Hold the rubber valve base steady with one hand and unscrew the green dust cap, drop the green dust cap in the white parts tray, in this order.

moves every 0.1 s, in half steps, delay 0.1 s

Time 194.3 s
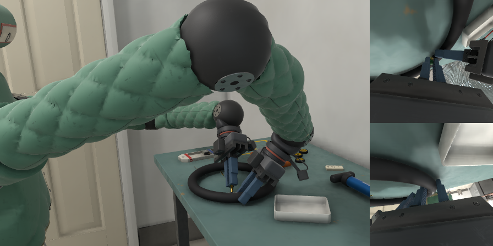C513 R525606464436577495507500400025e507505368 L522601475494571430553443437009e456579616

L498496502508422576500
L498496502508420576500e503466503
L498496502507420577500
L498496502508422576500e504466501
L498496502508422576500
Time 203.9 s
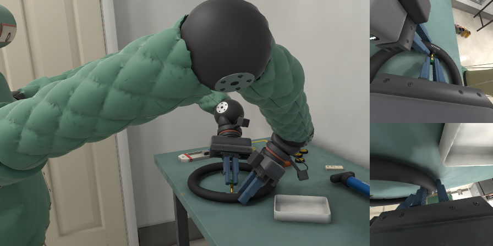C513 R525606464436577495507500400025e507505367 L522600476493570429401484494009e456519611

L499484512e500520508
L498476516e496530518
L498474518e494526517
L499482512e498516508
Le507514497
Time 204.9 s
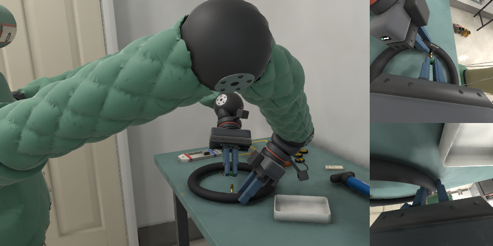C513 R525606464436577495507500400035e507505367 L522595479493571430401485494009e454519615

R500468490 L504486499506500499500
R491452467 L510484494508500500500
R480440444 L515484487511500498500
R468436425 L521482478515500497500
R460442413 L528484474519500498500
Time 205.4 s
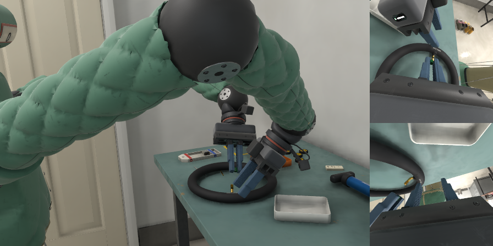C513 R523595455436577496507500400049e502500359 L526592477493576435401486493009e456513610

R455448408 L536486467521500497500
R452450403 L546488459526500495500
R452454405 L552490452530500496500e546452379
R450456403 L557492445534500495500
R448456402e432532411 L561496440536500494500
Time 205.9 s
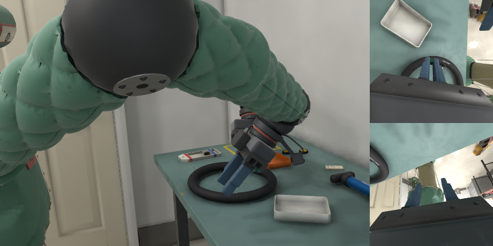C513 R511582429436577496507501400049e483499333 L538590466495589455401489491009e464500587

R450456403e429542412 L561500440536500494500
R450454403e427548416 L560506442536498496500
R451454407e426558418 L558512443536498496500
R457458419 L548518451532500495500
R464464432 L536524465526500494500e530540394
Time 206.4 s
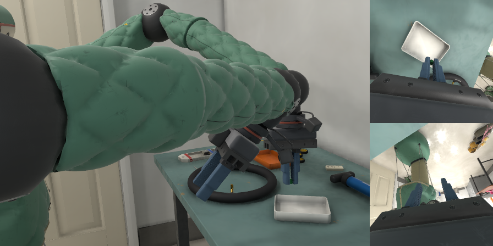C513 R499571403436577496507501400049e461511306 L555592449498599487401496488009e474492547

R474470451 L523526481519500496500e527548432
R482478469 L510524494513500497500e523546460
R489486485 L502512500
hold
hold
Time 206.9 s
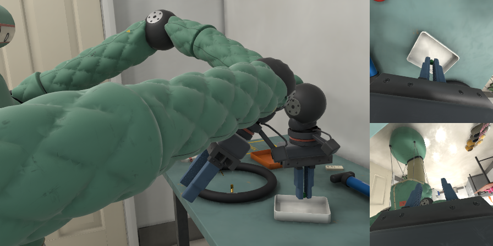C513 R494566392436577496507500400049e450522296 L560598446500600500401500488009e478498533

L498498500
L498502500
R498496502 L498522502
L498540502
L498540502
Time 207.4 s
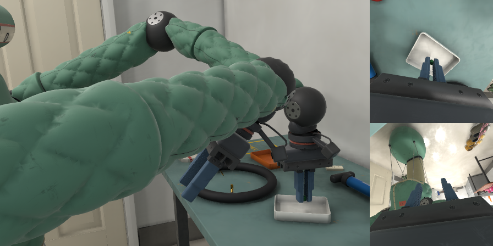C513 R494566392436577495507500400049e450522296 L560601445500600500401500488009e478499533

L498526502
L496512501
hold
hold
hold
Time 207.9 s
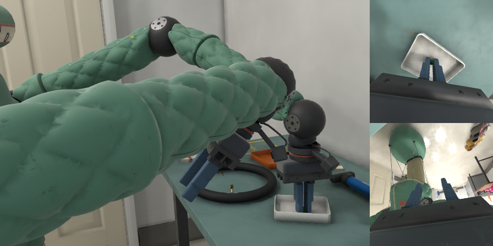C513 R494566392436577495507500400049e450522296 L560607445500600500401500488009e480503533

L500496502500500500517
hold
hold
hold
L496494501e505512485
L498472502e501502486
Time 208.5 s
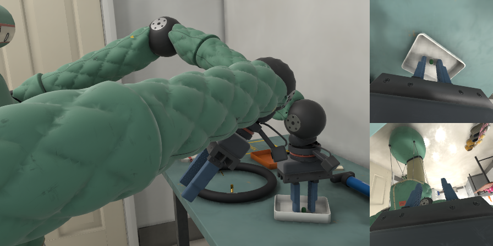C513 R494566392436577495507500400049e450522296 L560607445500600500401500488026e480503533

L498446502e498492489
R498496502 L498422502e493482494
L498408502e491480494
L498408502e492482492
L498424502e494488490
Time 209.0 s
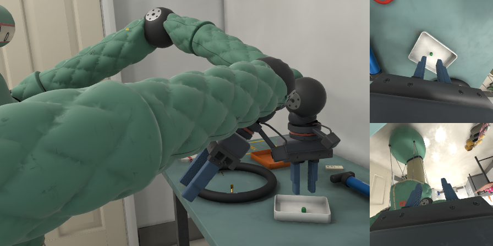C513 R494566392436577495507500400049e450522296 L560592445500600500401500488026e476495533

L498456502
L498482502
hold
hold
hold
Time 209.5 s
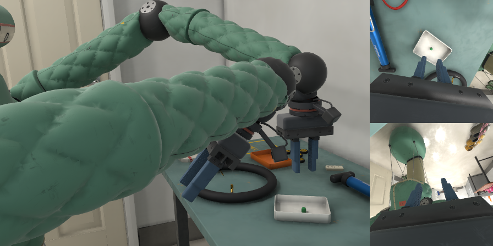C513 R494566392436577495507500400049e450522296 L560582445500600500401500488026e474491534

hold
hold
hold
hold
hold
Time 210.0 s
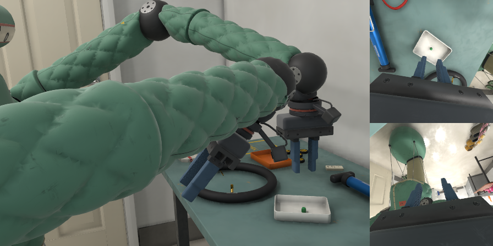C513 R494566392436577495507500400049e450522296 L560582445500600500401500488026e474491534

hold
hold
hold
hold
hold
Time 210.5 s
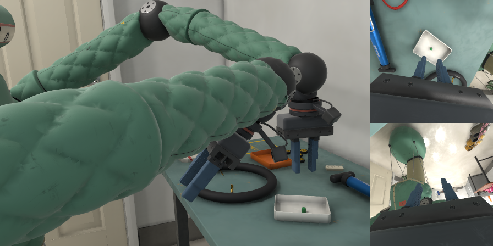C513 R494566392436577495507500400049e450522296 L560582445500600500401500488026e474491534

done
